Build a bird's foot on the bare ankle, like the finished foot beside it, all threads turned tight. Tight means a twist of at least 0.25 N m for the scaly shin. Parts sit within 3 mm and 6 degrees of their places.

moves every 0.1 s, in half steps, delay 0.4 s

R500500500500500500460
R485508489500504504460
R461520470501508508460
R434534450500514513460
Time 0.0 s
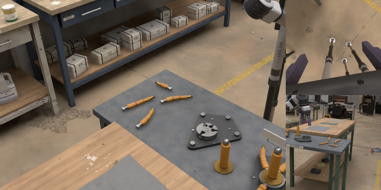C536 R611681686484599501503500600110e604647600

R416544436503518518460e499556419
R407550428504520522470
R404552427504522522500
R405554429504522522500
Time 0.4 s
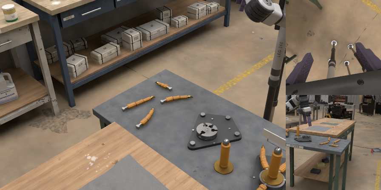C536 R605684681480598502507500600079e604649596

R406556431504522522500
R407556430504522522500e535584416
R407556430506522521500
R410558431508522521500
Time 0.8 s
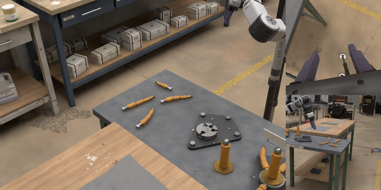C536 R585695667466594509523499597052e606662577

R410560431510520520500
R411560433510520520500
R411560433510522520500
R411558433512522519500
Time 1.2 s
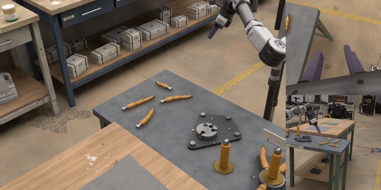C536 R565707652454587519539500592042e613679559

R410558431512520519500
R411558433511520517500
R411558433513520517500
R414552436512518515500
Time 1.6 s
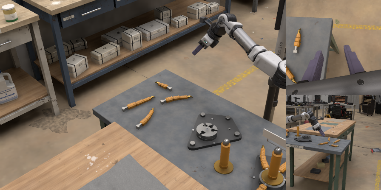C536 R546720638447578533553500585042e624698547

R422548440511516513500
R435538452510512509500
R449530461507510508500
R467518476
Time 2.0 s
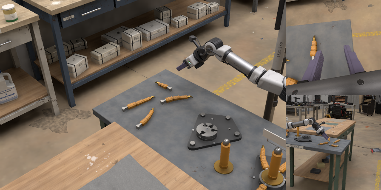C536 R527732623444567548565500576042e631713544

R488508490501502502500
hold
hold
hold
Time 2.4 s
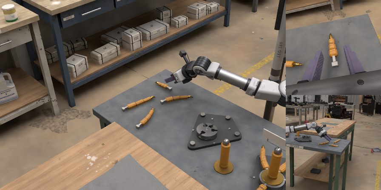C536 R514740614445560557572500570042e630721548

R499504503
R493520509500498500500
R485540516
R479548523500498500500
R479544523500498500500
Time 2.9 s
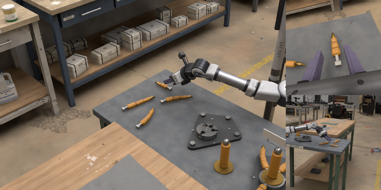C536 R513741613444560558572500569042e629722549

R481530518
R485522512500498500500
hold
R499504503
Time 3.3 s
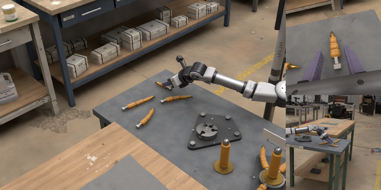C536 R511748616444560557571500570042e627725552

hold
R500500500500500500460
R500500500500500500460
R500500500500500500460
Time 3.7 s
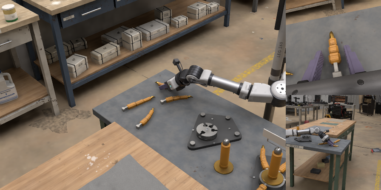C536 R507752619443560556570500571042e625726555

hold
hold
R500500500500500500470
hold
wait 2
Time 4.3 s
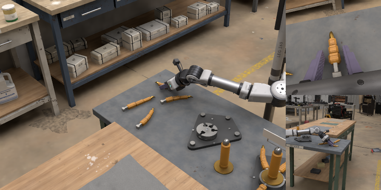C536 R508752619443560556570500571029e625726555

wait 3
R500470500
R502438493500496500500
R510422460500478500500e520468469
R522424421500460500500e546474453
R530442392500450500500
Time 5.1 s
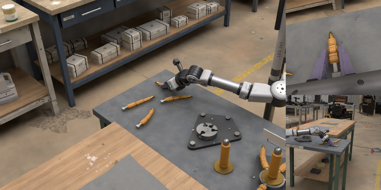C536 R508752619443560556570500571021e625726555

R535464382500448500500
R537480377500446500500
R538486374500446500500
R539494372500448500500
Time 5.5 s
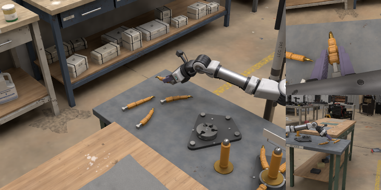C536 R511736608433560544555500584021e629720548

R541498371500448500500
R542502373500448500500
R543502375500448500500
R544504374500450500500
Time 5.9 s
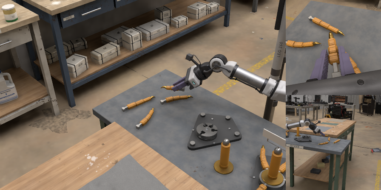C536 R518732581421560514518500598021e643719539

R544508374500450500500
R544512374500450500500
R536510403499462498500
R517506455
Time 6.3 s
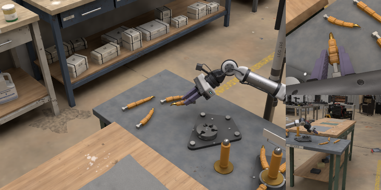C536 R527732554421560484480500598018e655722536

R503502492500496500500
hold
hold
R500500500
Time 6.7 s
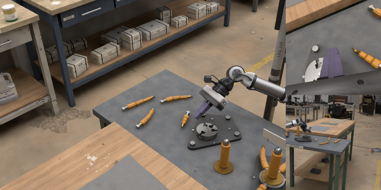C536 R536734531430560461452500588000e661725535

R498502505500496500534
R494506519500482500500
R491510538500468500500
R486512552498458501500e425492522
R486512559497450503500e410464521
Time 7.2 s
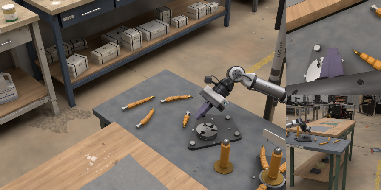C536 R536734531430560461451500587000e661725535

R487510561497446503500e397446526
R487512561496448501500e394442536
R488518560498452501500e400450546
R490524553498458501500e414460550
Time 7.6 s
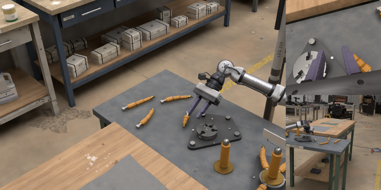C536 R533736539442559444431500572034e651725538

R493530543498468501500e435472544
R494528530498480501500e457486533
R497516516e480492516
R500506504500498500500
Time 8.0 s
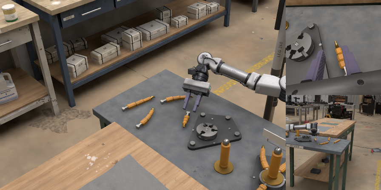C536 R531740552465557426409500542034e630714546

hold
hold
hold
R496512491e499492498
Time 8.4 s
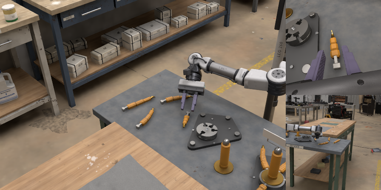C536 R530744557474556421405500531034e620710553

R495526481e503482492
R494532479e502478493
R495530481502500499500e499480496
R494524485e497482499
R496516491e499486498
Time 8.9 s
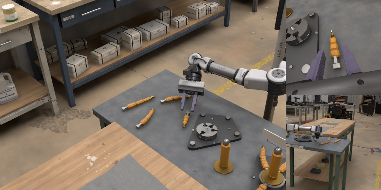C536 R530745557474556421405500531034e619709553

R499508496e501490497
Re500498500
hold
R500500500500500500482
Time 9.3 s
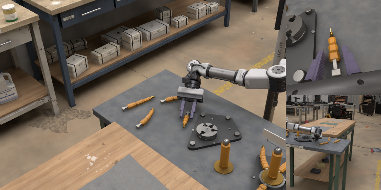C536 R529752552475556421405500530034e619705552

hold
Re499486498
R500500500
hold
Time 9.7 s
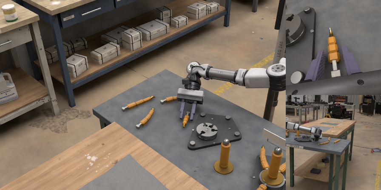C536 R528753552475556421405500531034e619704552

hold
hold
hold
R500470500e500460496
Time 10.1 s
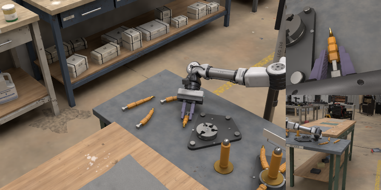C536 R528753552475556421405500531021e619702552

R500436504504498499500e495422498
R500414523521490494500
R502412544539482490500e485444516
R501428559550478490500e481448522
R501452570554476490500e475442531
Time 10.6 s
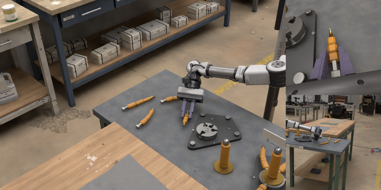C536 R528749551475556421405500531021e619699552

R501472577557474491500e479456529
R498480580558474495500e483470523
R497488582559474497500e489496515
R495494583558472502500
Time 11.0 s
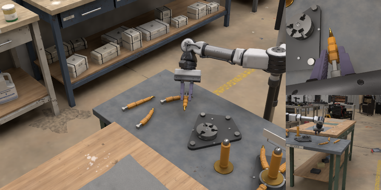C536 R529732562489578439402499517021e616686555

R494500586559472503500
R492500586558474506500
R490502587557474510500
R489504585556474513500
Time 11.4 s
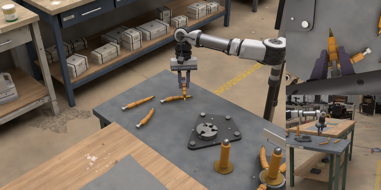C536 R528728579500597476400500497021e612679560

R487506584557474515500
R487508584556474517500
R485514585553474523500
R484518583552474523500
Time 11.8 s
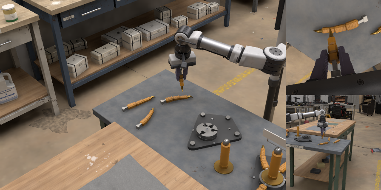C536 R527729598495598518403500477021e612688558

R486522576547476523500
R488526569541478523500
R489528556531482520500
R492526541523486517500
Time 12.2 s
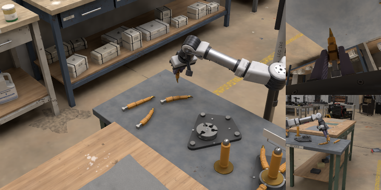C536 R524731616476582552409500459021e618704553

R496516523
R499506509503498503500
hold
hold
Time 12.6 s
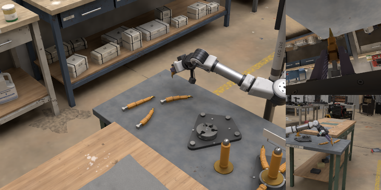C536 R521736629457560567416500445021e625723553

hold
R500512500
R502524499
R505524492497500497500
R510516486494500496500
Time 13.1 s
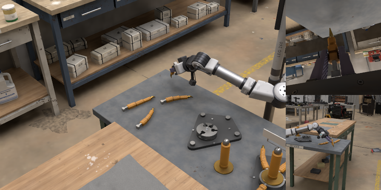C536 R521737631454556568417500444021e627728554

R511514483492500495500
R511514483491500493500e500494496
R511514483488500492500
R511514485488500492500
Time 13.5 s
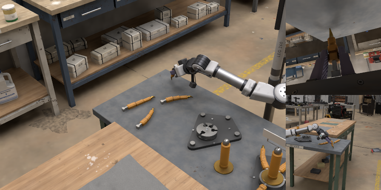C536 R521741630454557568417500444022e628729554

R510514486489500493500
R510516486491500493500
R510516486491500493500
R510516486489500493500
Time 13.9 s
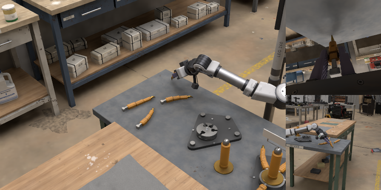C536 R524743627456563564417500444022e629728553

R508516488489500493500
R507516489491500493500
R507518489491500493500
R507518491491500493500
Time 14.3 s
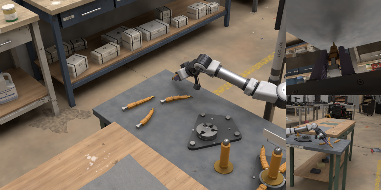C536 R526746624459569560417500444022e629726551

R507518491491500493500
R506518493491500493500
R504518494489500493500
R504518494491500493500
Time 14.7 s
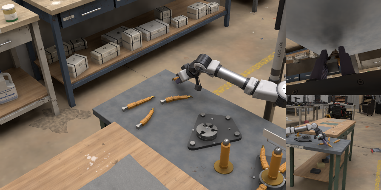C536 R527749622462574555417500444022e629724550

R503512497494500496500
hold
hold
hold
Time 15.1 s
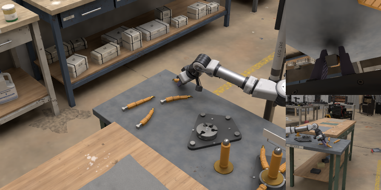C536 R529753620466579550418500443022e628722550

R500500500499502498520
hold
hold
hold
hold
